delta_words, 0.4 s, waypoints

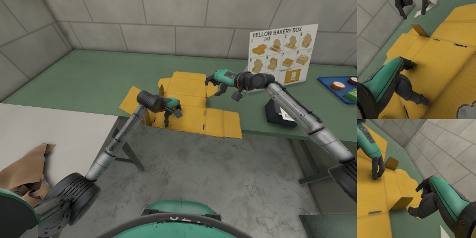R 155 397 491, -23 90 37, -65 -42 63, 34, tips 15 13 124, 15 80 125, 6 44 75, -10 40 66, -22 39 60. L -29 491 401, 2 100 4, -51 5 -86, 96, tips 16 13 121, 21 -104 125, 4 -105 125, -13 -107 121, -28 -104 102. Base. Head 4 46. Camera 504, -1 79 61, 100 1 0

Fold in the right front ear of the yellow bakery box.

R right 44 down 9 near 88 tipaway 4 cw 6 tipleft 10 open 1t500500500i500500500m501500500r500500500l500500500 L left 2 down 18 near 3 tipnear 2 tipleft 1 close 8t503495502i500498500m500504502r500500500l500500500 B500500500 E499500
